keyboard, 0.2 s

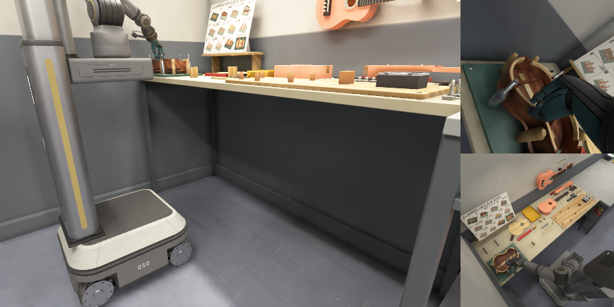R -404 -14 1610, 0 100 5, 43 -4 90, 3, tips 12 32 105, 18 47 106, 3 48 105. Base. Camera 877, 0 32 95, 100 1 0

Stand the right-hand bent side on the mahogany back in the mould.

> f5 x3
